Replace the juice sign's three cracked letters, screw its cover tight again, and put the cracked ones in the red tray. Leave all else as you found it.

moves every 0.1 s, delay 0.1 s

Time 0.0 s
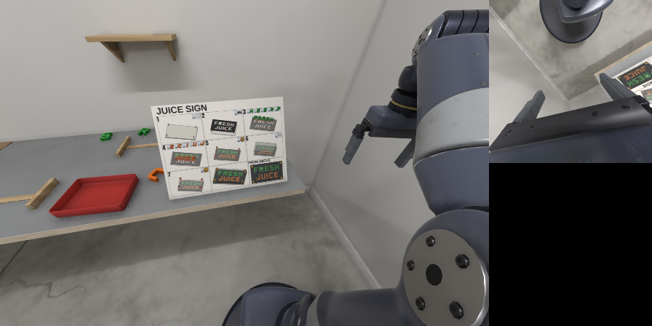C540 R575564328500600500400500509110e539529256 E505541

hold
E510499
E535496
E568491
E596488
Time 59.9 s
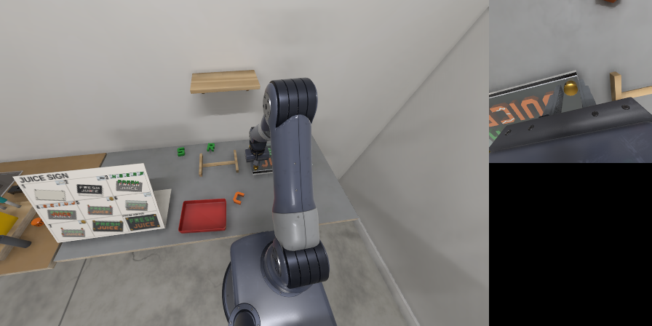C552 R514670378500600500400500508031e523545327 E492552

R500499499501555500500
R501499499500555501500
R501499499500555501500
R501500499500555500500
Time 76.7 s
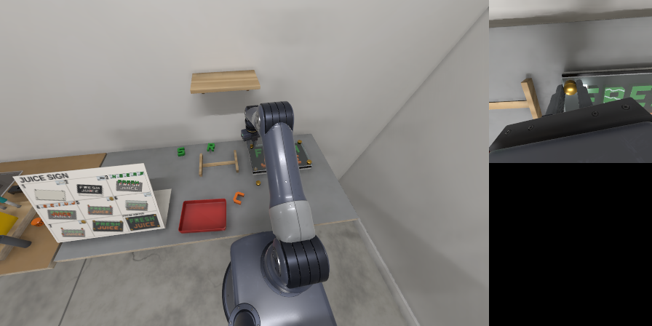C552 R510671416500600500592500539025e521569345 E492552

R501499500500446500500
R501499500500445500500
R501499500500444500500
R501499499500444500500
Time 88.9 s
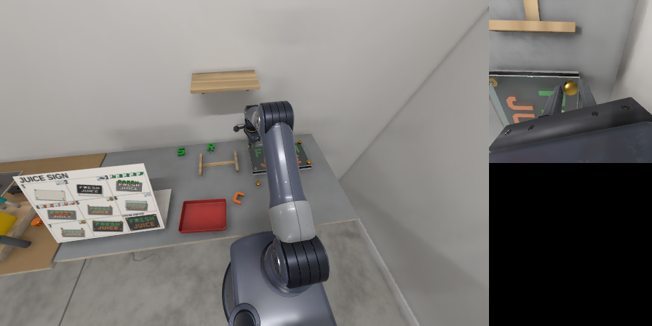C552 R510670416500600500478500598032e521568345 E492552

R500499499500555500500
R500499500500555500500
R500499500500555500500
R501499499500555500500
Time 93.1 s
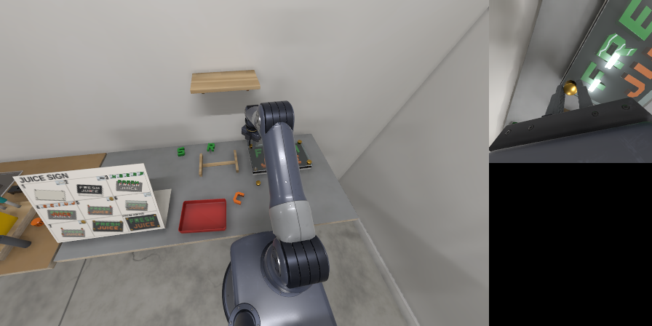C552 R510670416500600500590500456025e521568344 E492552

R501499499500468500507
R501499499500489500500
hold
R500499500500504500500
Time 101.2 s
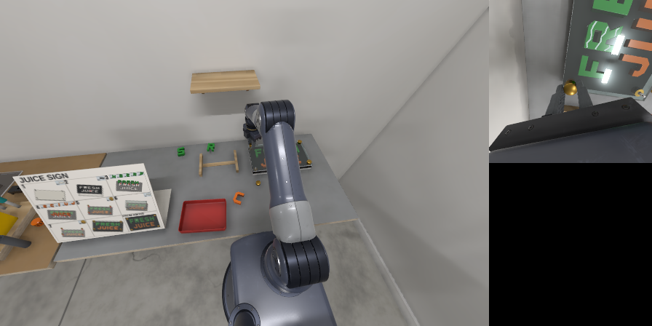C552 R510668416500600500554500416025e521567344 E492552

R507495486500511500500
R512495476500515500500
R516497467499517500500
R519497459500519500500
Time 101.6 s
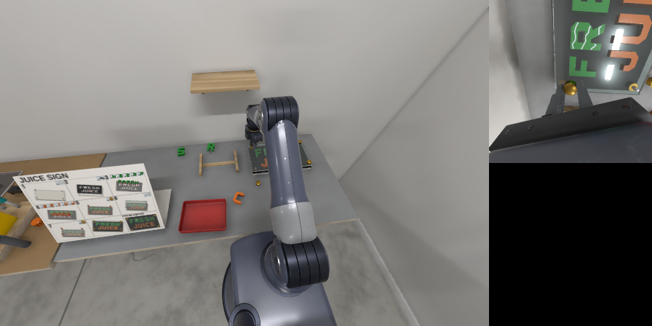C552 R513667409500600500538500407025e523558339 E492552

R521498454500519500500
R523498452500518500500
R523498452499518500500
R523498452499519500500
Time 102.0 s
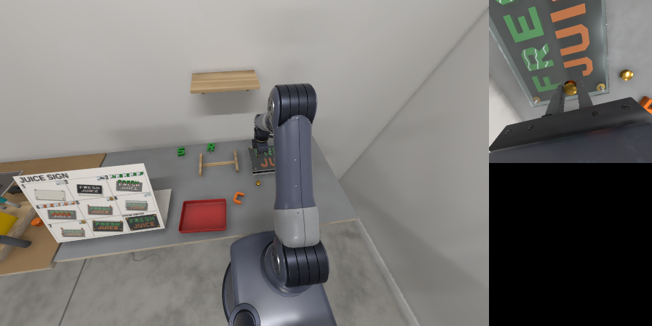C552 R522666389500600501510501401025e528546329 E492552

R523499452500519500500
R522502452500519500500
R521507456499519500500
R515518470499519500500
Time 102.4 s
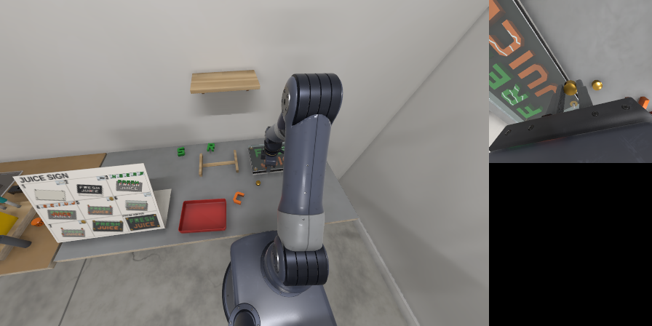C552 R532667368500600501481500402025e533538320 E492552

R507528485499518500500
R502526494500518500500
R500518498500518500500
R500512499500514500500
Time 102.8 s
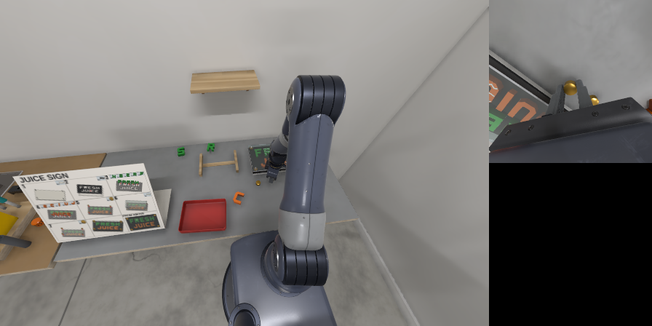C552 R535678362500600500454500411025e534544326 E492552

R500508500500508500500
R500504500
R500501499500501500517
hold
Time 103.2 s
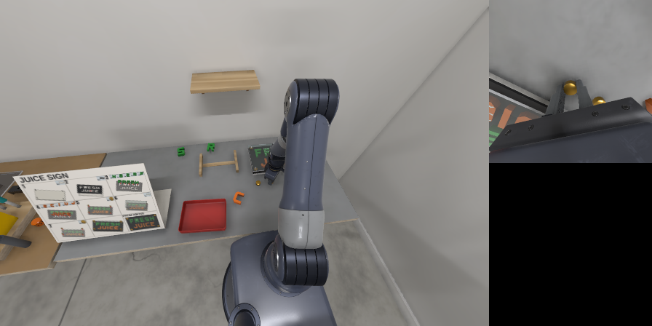C552 R535681362500600500444499417025e534545328 E492552

R501499499
hold
hold
hold
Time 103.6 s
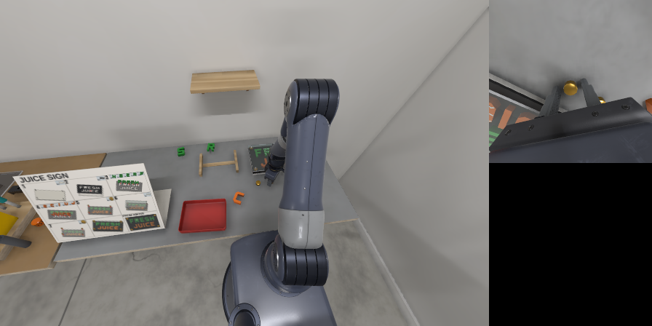C552 R535681362500600500444499417042e534545328 E492552

R500492500
R500483500
R501472500500503500500
R503466502500507500500
R510467511500512500500
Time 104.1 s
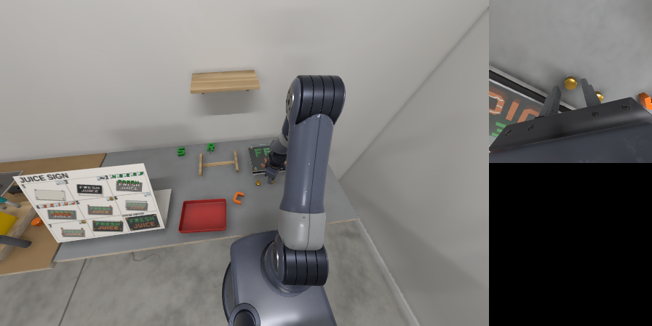C552 R535672363500600500441500419042e534538320 E492552

R518474522500516500500
R524486531500518500500
R527496534500519500500
R528500535500519500500
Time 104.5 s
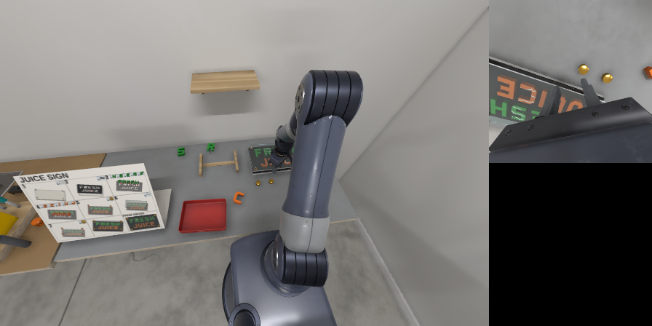C552 R543663373500600500424499435042e539540322 E492552

R528500535500519500500
R528500536500519499500
R528500535501519499500
R528500535501519500500
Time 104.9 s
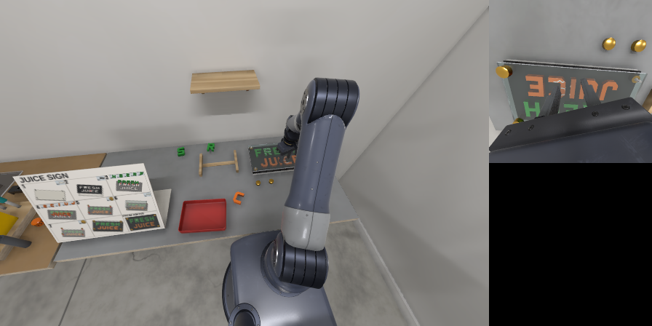C552 R555663389500600499408500460042e545548330 E492552

R527500535500518500500
R528500535500518500500
R528500535501519500500
R528499535501519500500
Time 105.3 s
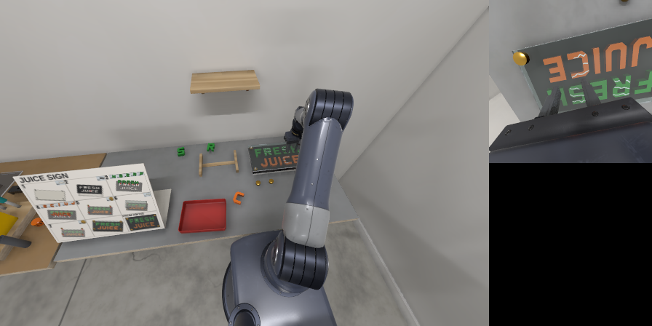C552 R568663404499600499401499488042e552559338 E492552

R527500534501518499500
R526501533500518499500
R522501529500518500500
R516503520501516500500
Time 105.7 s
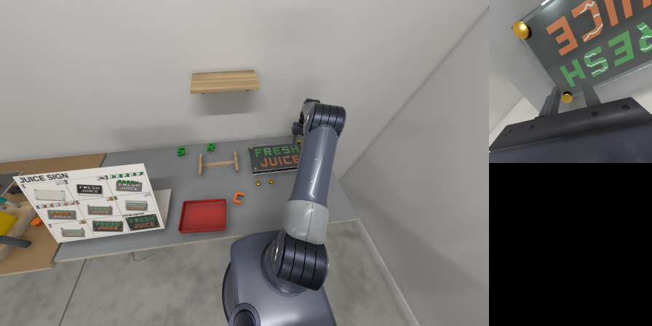C552 R579663419500600499401500516042e557576345 E492552

R510504512501512500500
R504503505501506500500
R501501501501502499500
hold
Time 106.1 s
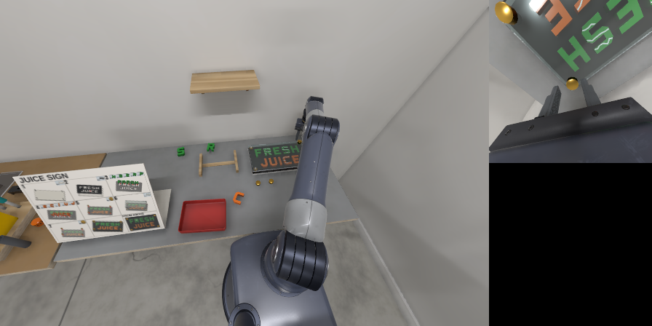C552 R583665424499600500405500531042e559582347 E492552

hold
hold
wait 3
R499504501500500500494
R498510503
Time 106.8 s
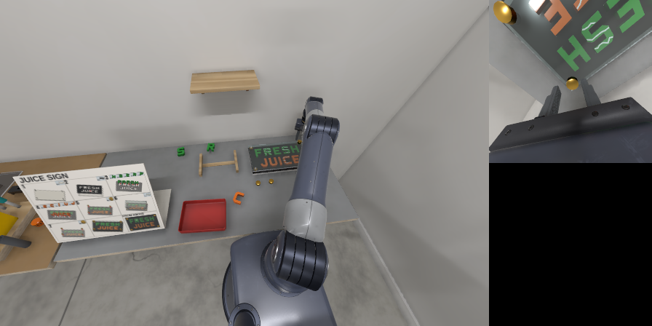C552 R583665424500600500405500531042e559583347 E492552

R498513502
R499511500
hold
hold
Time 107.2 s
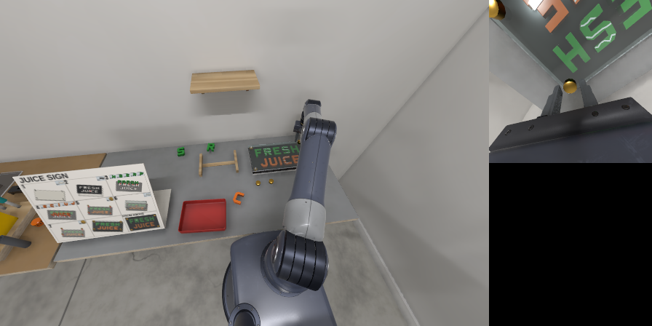C552 R583671425500600500405500531036e559586348 E492552

R500499499
R500500499500500500482
hold
hold
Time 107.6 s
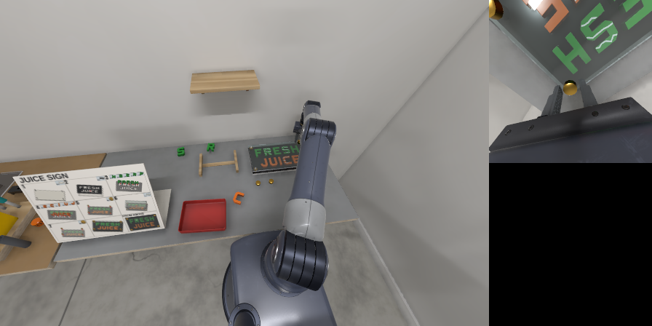C552 R583671425500600500405500531026e559586348 E492552

hold
hold
hold
R499498499500489500500
R499498499500469500490
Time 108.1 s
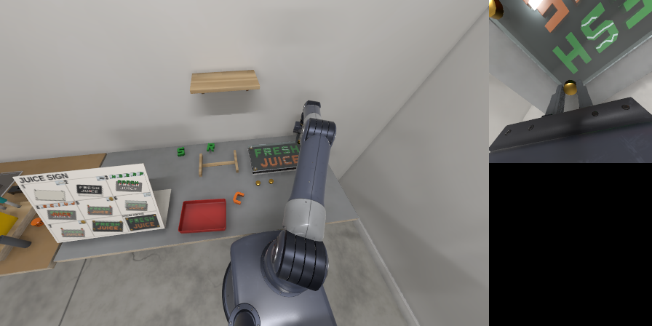C552 R583671425500600500403500525025e559586348 E492552

R499498499500456500500
R499498499500453500500
R500498499500452500500
R500498499500451500500
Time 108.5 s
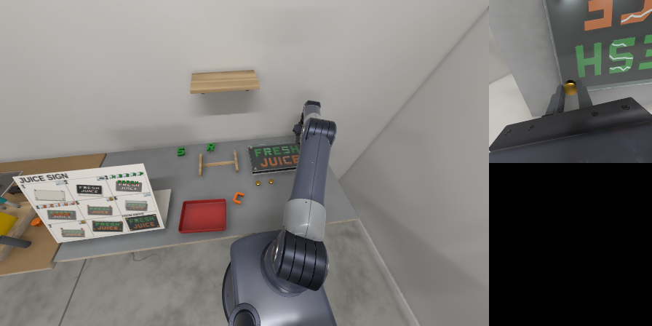C552 R583671425500600500410500457024e559586348 E492552

R500498499500452500500
R500498499500452500500
R500498499500451500500
R500498499499452500500
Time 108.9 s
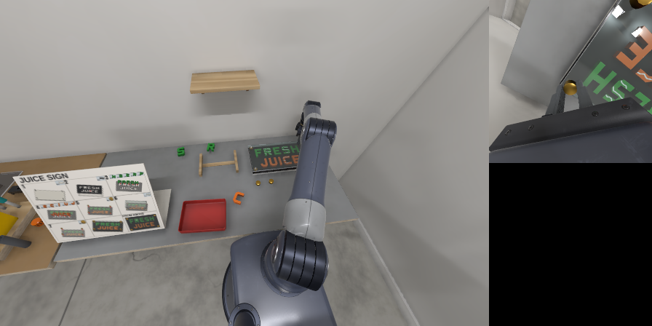C552 R583671425500600500463500407024e559586348 E492552

R500498499499453500500
R500498500500453500500
R500498500500452500500
R500498500500451500500
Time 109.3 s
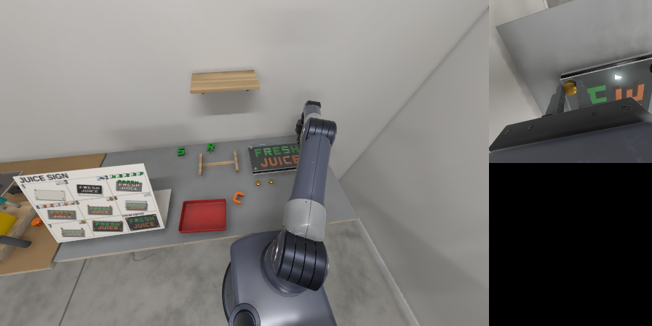C552 R583671425500600500533500406024e559586348 E492552

R500498500500451500500
R500498500500452500500
R500498500500463499515
R500498500500482499508
